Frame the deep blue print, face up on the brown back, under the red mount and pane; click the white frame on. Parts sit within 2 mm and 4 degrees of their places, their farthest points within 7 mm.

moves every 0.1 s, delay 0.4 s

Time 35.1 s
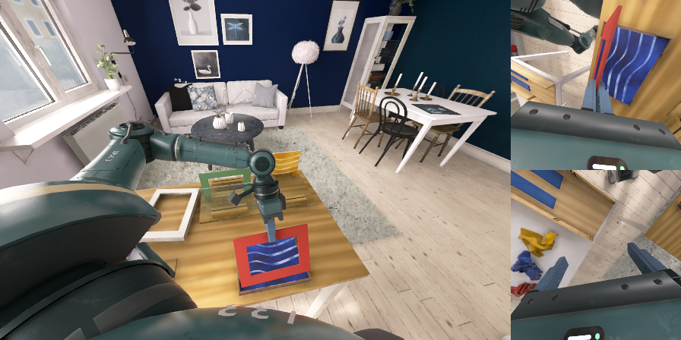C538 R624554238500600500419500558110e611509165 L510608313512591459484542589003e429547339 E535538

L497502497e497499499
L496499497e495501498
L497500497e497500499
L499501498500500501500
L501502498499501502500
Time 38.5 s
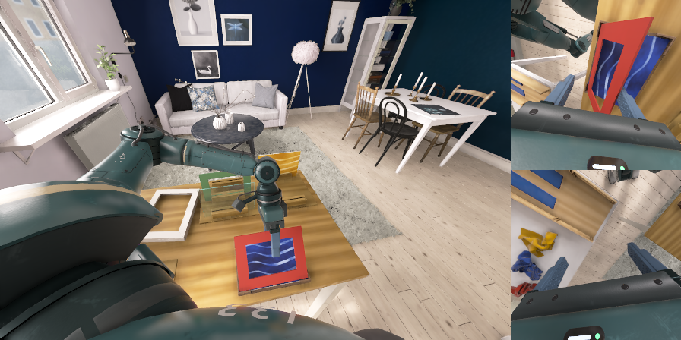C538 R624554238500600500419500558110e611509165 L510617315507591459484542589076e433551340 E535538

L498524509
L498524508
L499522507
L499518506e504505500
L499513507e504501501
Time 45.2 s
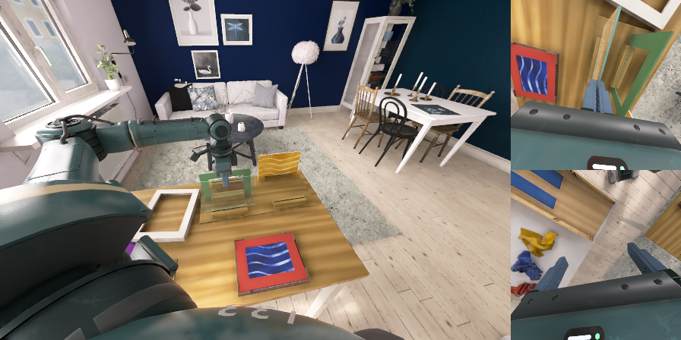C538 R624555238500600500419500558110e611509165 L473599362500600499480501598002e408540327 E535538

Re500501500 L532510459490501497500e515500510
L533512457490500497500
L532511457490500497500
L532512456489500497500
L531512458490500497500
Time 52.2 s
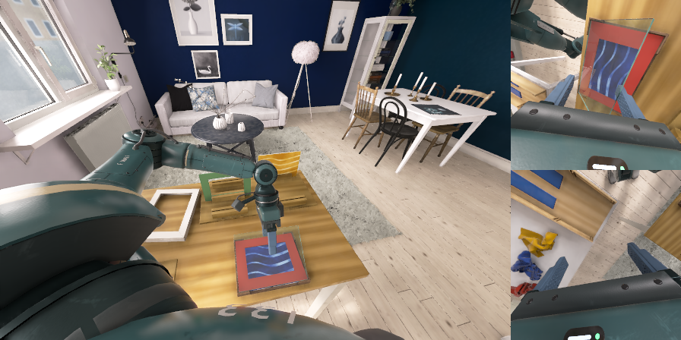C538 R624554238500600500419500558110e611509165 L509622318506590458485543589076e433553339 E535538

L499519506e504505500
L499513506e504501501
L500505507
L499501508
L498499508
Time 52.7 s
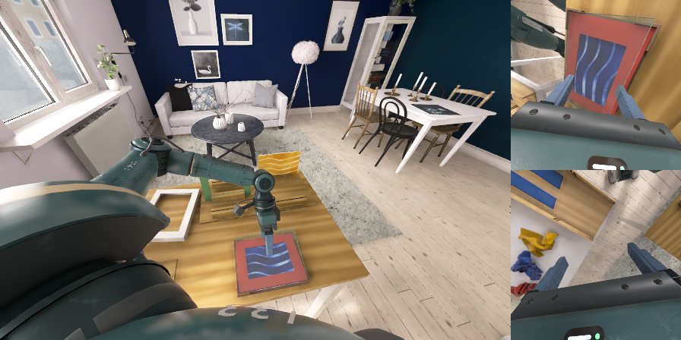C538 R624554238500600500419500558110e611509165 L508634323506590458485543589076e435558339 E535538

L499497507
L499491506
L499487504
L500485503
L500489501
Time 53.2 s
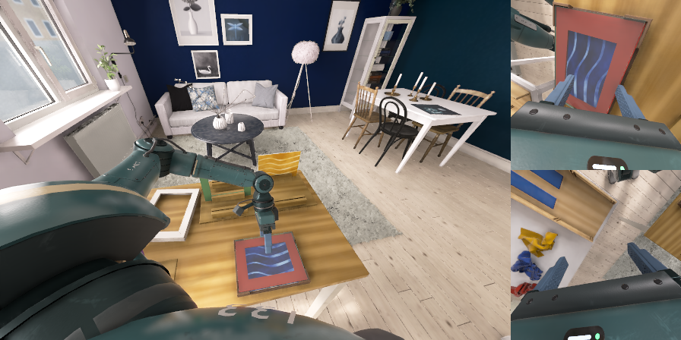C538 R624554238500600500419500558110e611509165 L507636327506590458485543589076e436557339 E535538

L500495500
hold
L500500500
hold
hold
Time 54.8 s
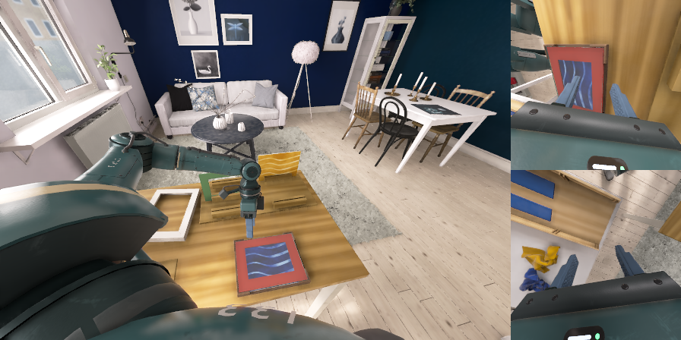C538 R624578232500600500432500573061e615538159 L493629335501593463513536592056e425552336 E535538

R494537495500509500467e489521492 L474498512504515497500
R486539501500511500500e492517495 L469498514504518497500
R477532510500510500500e500505502 L467497515504519497500
R471521519500508500500e508498511 L469497515504518497500
R468512523500506500500e510507520 L472498513504516497500
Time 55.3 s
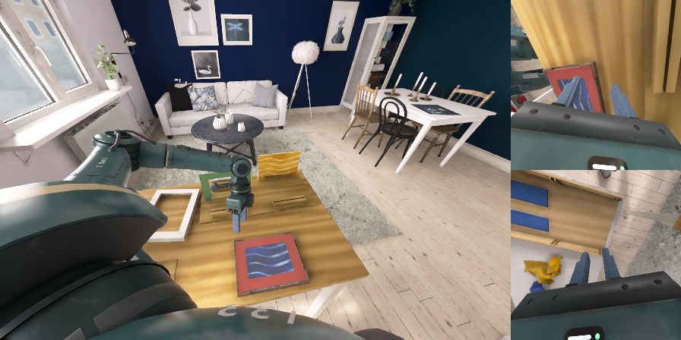C538 R622594230500600500442500582016e611558158 L483628339497595468533531589056e418550334 E535538

R467508525501506500500e506526527 L475498512503515497500
R462508528501506501500e505533536 L472498513504516497500
R458509531500506501500e507529543 L470497515504518497500
R455509533500507500500e507523548 L468497516505519497500
R454509533500507500500e505519551 L468497516505519497500
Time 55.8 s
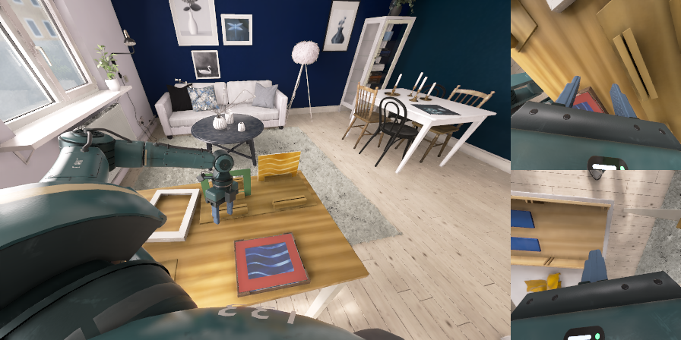C538 R608605239500600500455500589000e613564165 L467627347494597476561523576056e408547328 E535538

R455509532500507501500e503514552 L469497515504519497500
R456509532500507501500e502509554 L469497515504519496500
R456509532500507501500e499505555 L469497516504519496500
R455509532500507501500e496501556 L468497516505519497500
R455510532500507501500e494496556 L469498515505519497500
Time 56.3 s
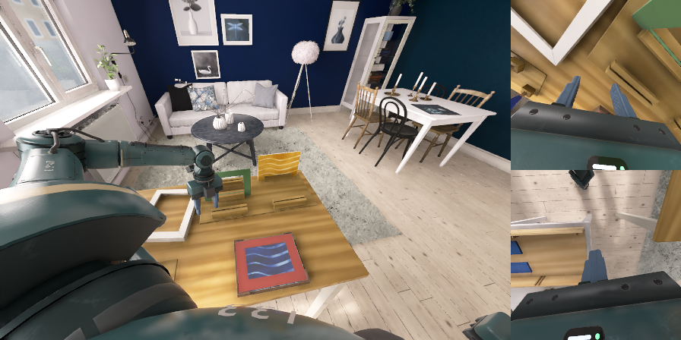C538 R583610258500600500467500594000e616576191 L449625355493599486586513550056e399543320 E535538

R457510532500507501500e491492555 L472500514504518497500
R460508529500506501500e489490551 L477506511503516497500
R466507524500505500500e487494541 L483512509503514497500
R476505517501504500500 L490517505503511498500
R484503511 L495518502502508499500
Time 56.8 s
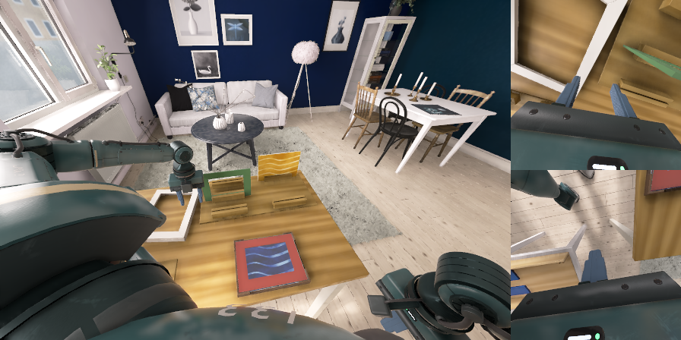C538 R563615273500600500478500598000e614576221 L435624363496600495597505522056e393541312 E535538

R493501505500501501500 L499515500501505499500
L500510501501503500500
L500505500
hold
hold
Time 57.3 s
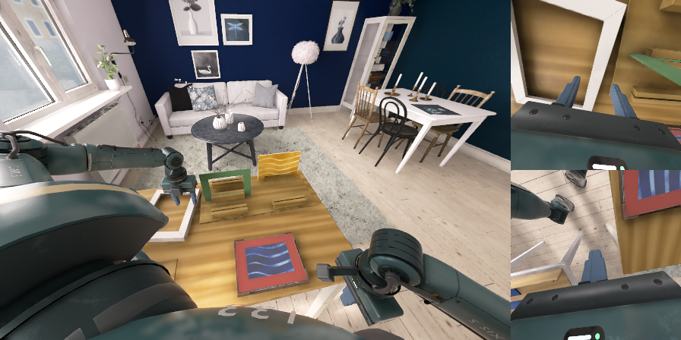C538 R551617282500600500484500599000e608575234 L430632365500600499600500504056e392541312 E535538

hold
L501500500
hold
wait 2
L500503500
L500506500
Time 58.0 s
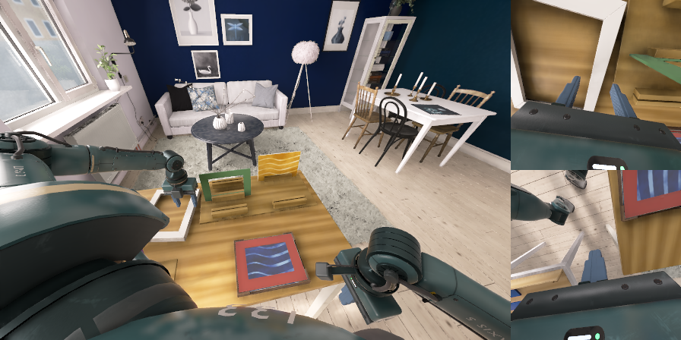C538 R551617282500600500484500599000e608575234 L430633365499600500600501503056e393541312 E535538

L500511499
L501515499500500499500
L501517499
L501517500500500500484
L500513499
L500508500
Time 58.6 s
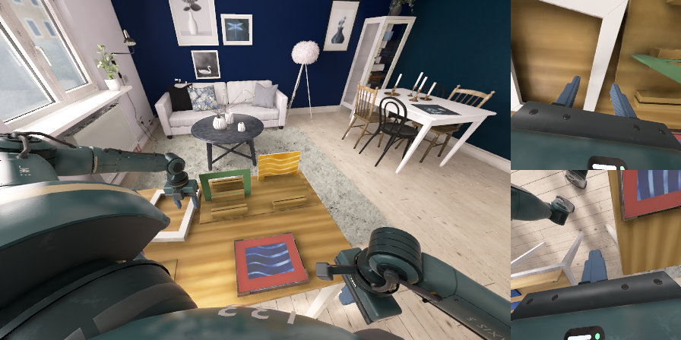C538 R551617282500600500484500599000e608575234 L430638365500600500600500503056e394542314 E535538

L501504500
hold
hold
L499500500500500500460
hold
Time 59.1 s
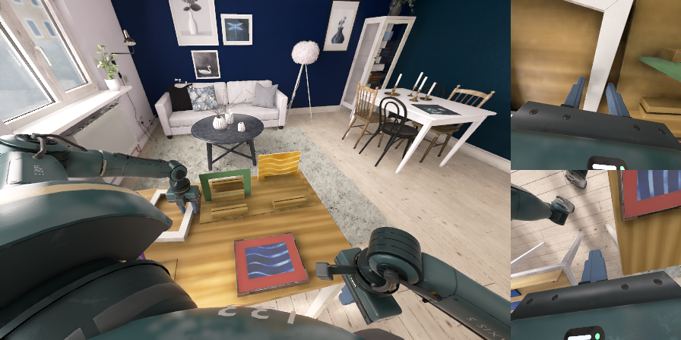C538 R551617282500600500484500599000e608575234 L431643365500600499600500503040e396544316 E535538

hold
hold
hold
hold
hold
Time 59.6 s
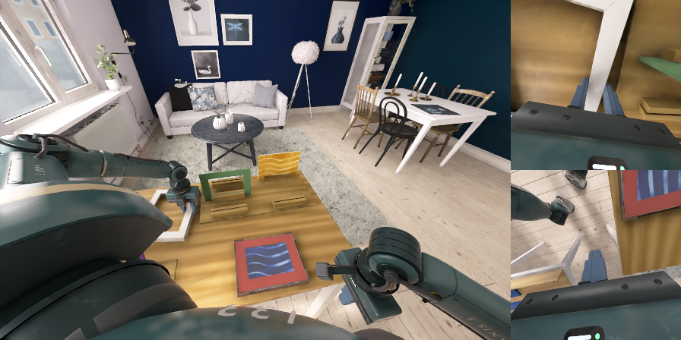C538 R551617282500600500484500599000e608575234 L430643365500600500600500503026e396544316 E535538

hold
L501496500
L502491500500499500500
L505484498501497500500
L509478497501494500500
L513471496500490500500
L516465497499487499500
L513460500500486499500
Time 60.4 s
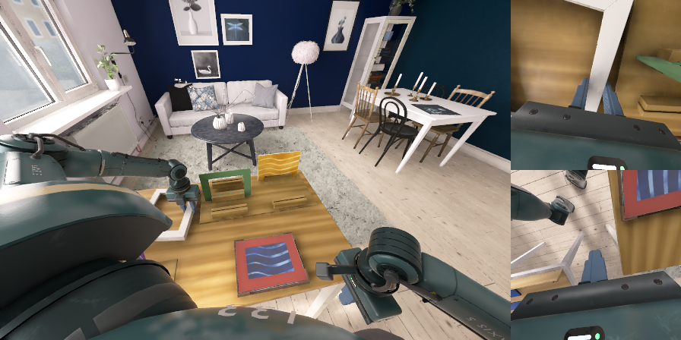C538 R551617282500600500484500599000e608575234 L431640364500600500600500505026e395543315 E535538

L508457503500486500500
L504453507500486500500
L501450510499486499500
L501449511500486499500
L502449511500484500500
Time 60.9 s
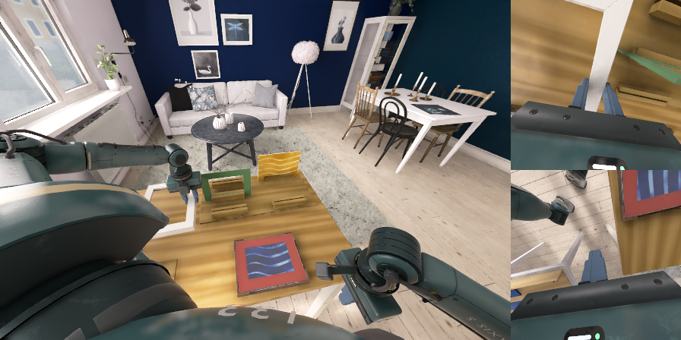C538 R551617282500600500484500599000e608575234 L438621364501600501596499527026e391540310 E535538

L506455509500483500500
L512462506500482499500
L520477499500482499500
L527490492500482499500
L534503486499481499500
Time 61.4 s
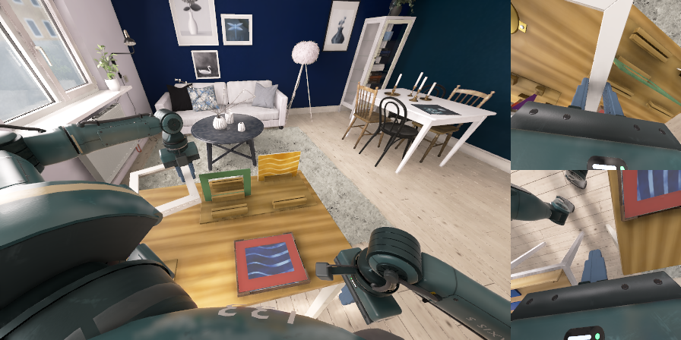C538 R551617282500600500484500599000e608575234 L439596369502600501585498553026e391539310 E535538

L539511481499481499500
L541517479499481500500
L541519478500481499500
L541522478500481499500e515503517
L540524478499482499500e518503519
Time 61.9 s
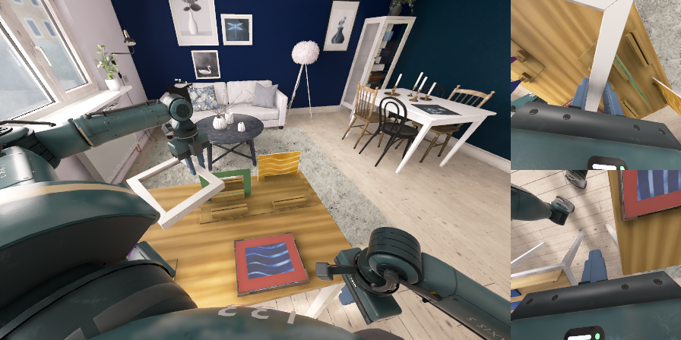C538 R551617282500600500484500599000e608575234 L454592364503600502561496579026e395539315 E535538

L541527478499482499500e522505522
L540528478500482499500
L538526479500483499500
L536527479499484499500
L535527481499485499500
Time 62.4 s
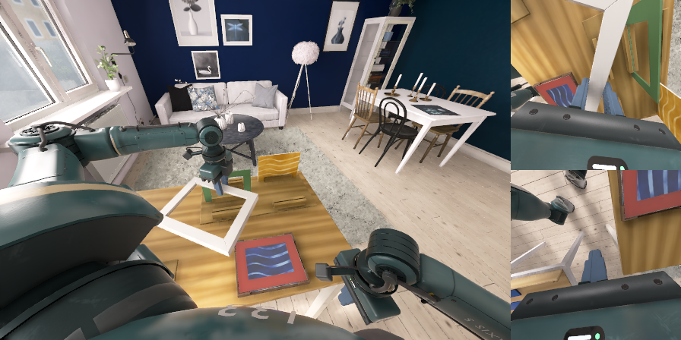C538 R551618282500600500484500599000e608576234 L475604353504600504531495595026e404542324 E535538

L533528481499486500500
L532528482499487499500
L529527483499488499500e531514512
L523524487500489499500
L518521490500491499500
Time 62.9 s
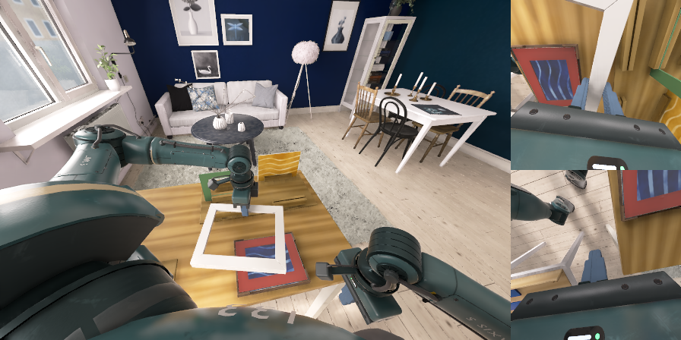C538 R551617282500600500484500599000e608575234 L494618343504600505503495600026e419549334 E535538

R500500500 L510515494499494500500
L504509497499497500500
L501504500
hold
hold
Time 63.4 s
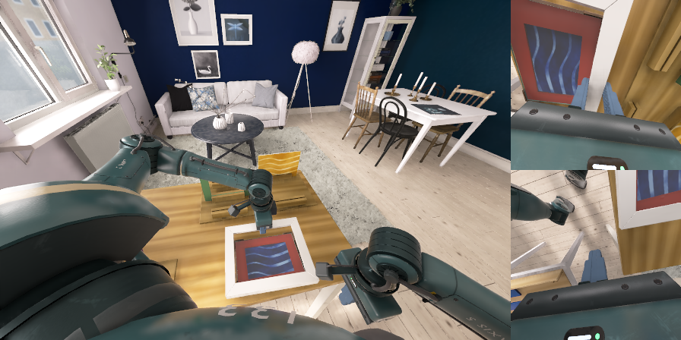C538 R551617282500600500484500599000e608575234 L505631336504600506485495599026e431556338 E535538

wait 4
L499503499500499500500
L498506499501499500500
L499507499
L500506500
L501506501
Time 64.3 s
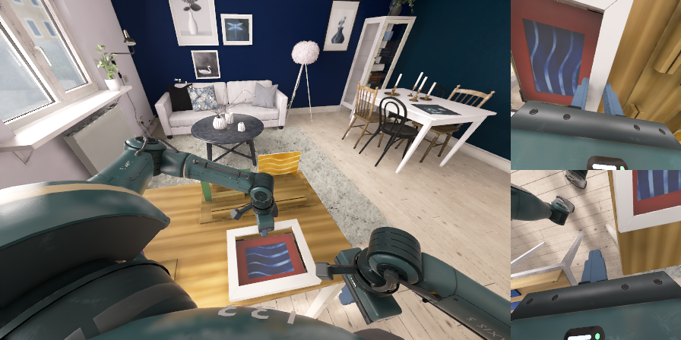C538 R551617282500600500484500599000e608575234 L506632336504600506484495599026e432556338 E535538

L501506501
L502503502
L503501503
L503501503
L502501502499500502500
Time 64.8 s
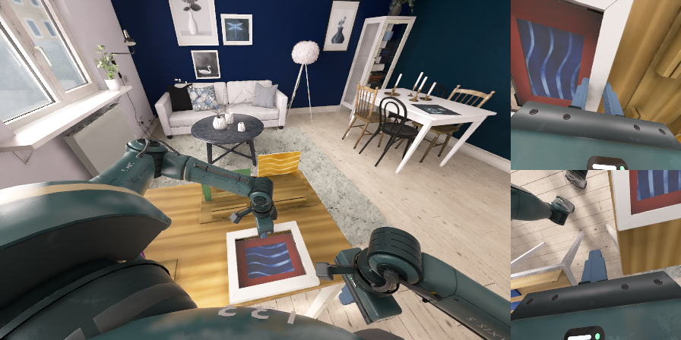C538 R551617282500600500484500599000e608575234 L505635336503600507483494598026e432558338 E535538

L501502501
L501503501499499502500
L500504501498499502500
L500504501498500501500
L500505501497499500500
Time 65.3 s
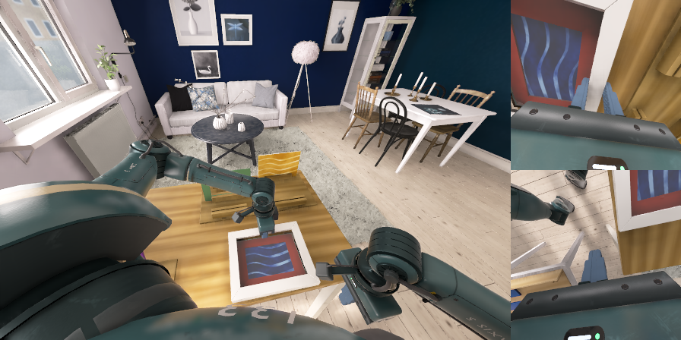C538 R551617282500600500484500599000e608575234 L507637337502600506484494598026e435559338 E535538

L499505501497499499500
L500505500
L500504500499500500500
L500502499499500500500
hold
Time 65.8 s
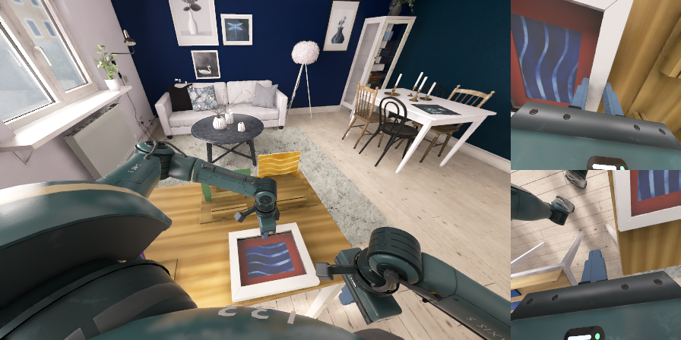C538 R551617282500600500484500599000e608575234 L507639338500600502483498599026e436560338 E535538

hold
L500499500
hold
hold
L500500500500500500510
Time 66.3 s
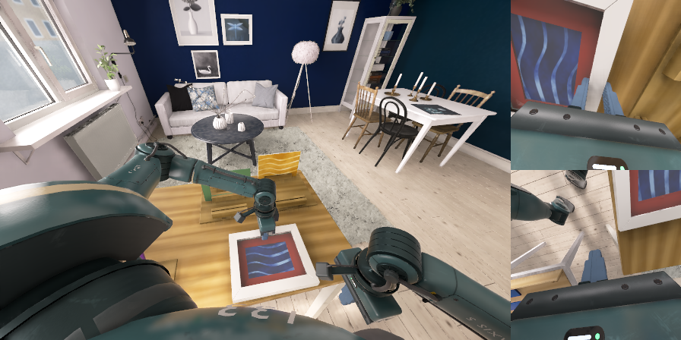C538 R551617282500600500484500599000e608575234 L506640338501600501483499599026e436560338 E535538

hold
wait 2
R498502502 L500498500
R494505505 L500493500
R486510510 L496488499500500500464
R477516516 L490487498
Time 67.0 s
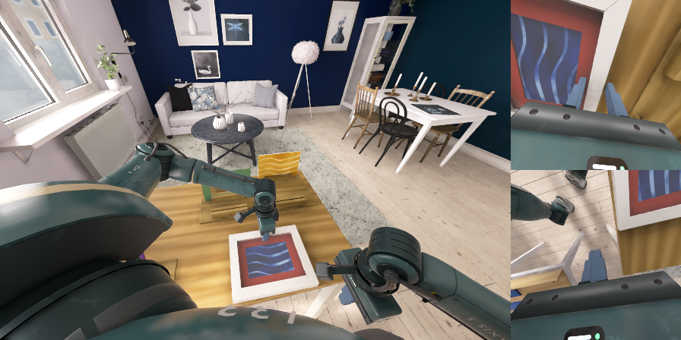C538 R551617282500600500484500599000e608575234 L507640338501600501483499599036e436560338 E535538

R470522521 L483490497
R465526525 L476496497499500501500
R467527523 L473500496
R474525519 L474502495
R483520513 L479502496
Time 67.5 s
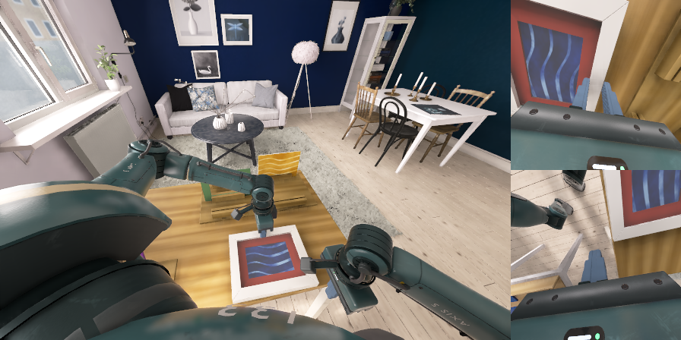C538 R543624288500600500484500599000e601579242 L503635337501600501483499599015e431557338 E535538

R491514506 L488503498
R497507502 L495504499
R499503501
hold
R500500500500499500500
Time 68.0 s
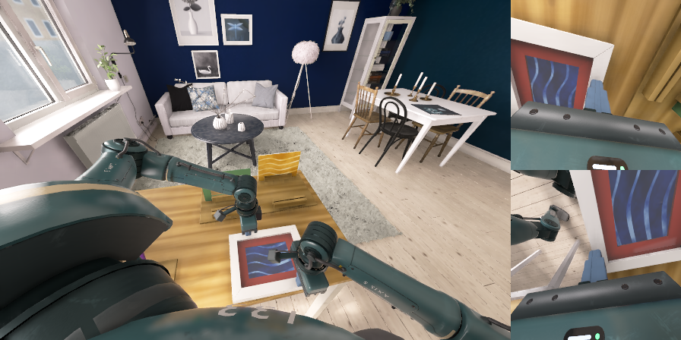C538 R531635297500600500484500599000e589583250 L491636335500600500483500599000e421555334 E535538

hold
hold
hold
R500501500 L500501500
R500502500 L500502500
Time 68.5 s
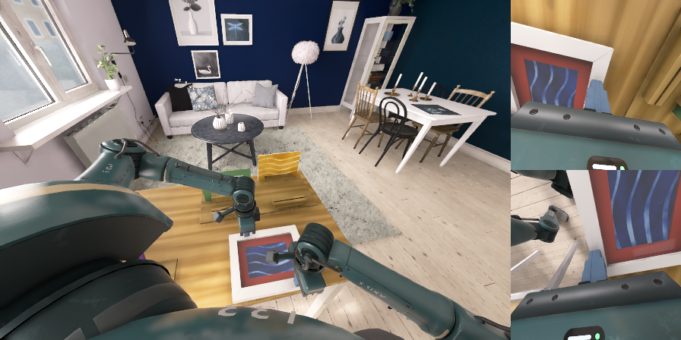C538 R531636297500600500483500599000e589583250 L491637335500600500483500599000e421556334 E535538

R500503500 L500503500
R500504500 L500504500
R500505500 L500505500
R499505500 L500505500
R499505500 L500505500
R499507500 L500506499
R499507500 L500506500
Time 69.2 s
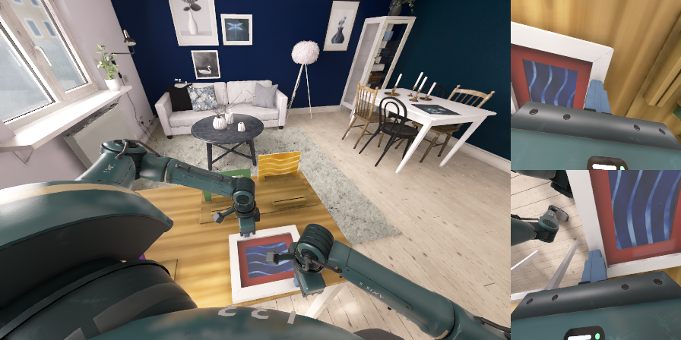C538 R531637297500600500483500599000e589584249 L491638335500600500483500599000e421556334 E535538

R499508500 L500507500e503498502
Le502500501
hold
hold
R499506500 L500504500
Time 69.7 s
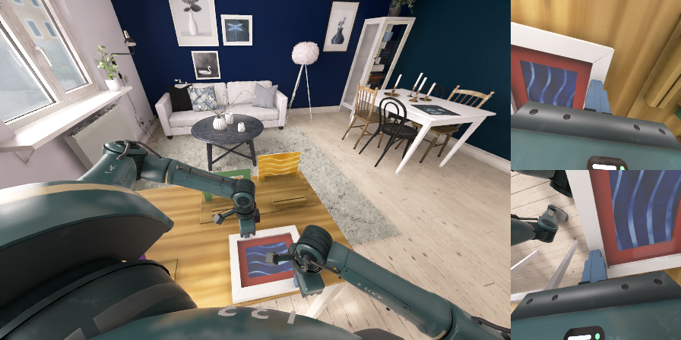C538 R531638298501600500484500599000e588584250 L491639336500600500483500599000e422556335 E535538

R499503500 L500500500499500500540
R500498500 L500495500499500500540
R500494500 L500490500500500500540
R501489499e502499498 L500491500500500500532
R503486498500500501540
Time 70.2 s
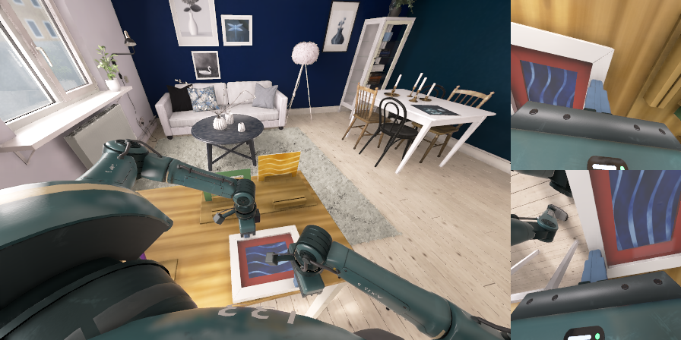C538 R531638297501600500484500599000e588584250 L491639335499600500483500599000e422556335 E535538

R508480495500500500540
R513472492500500500540 L500502500
R519465487500500500540 L500506499
R522462485500500500540e526480492 L500509499
R523464485500500500540e527473493 L500509500
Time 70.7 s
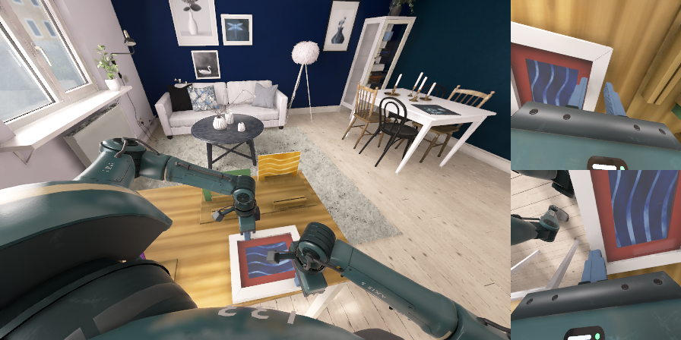C538 R532632296500600500483500599000e591583249 L491636335499600499483500599041e421555334 E535538

R520469487500500500540e525471494 L500507500
R514479490499500500535e517476496 L500504500
R509487494e511483498
R504494497e505491499
hold
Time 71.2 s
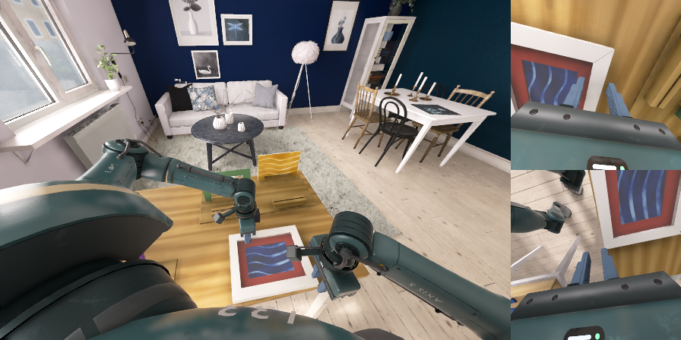C538 R542615289500600501483499599030e603571245 L491639335499600499483501599041e422556334 E535538

hold
L500501500500500500460
hold
L500500500
hold
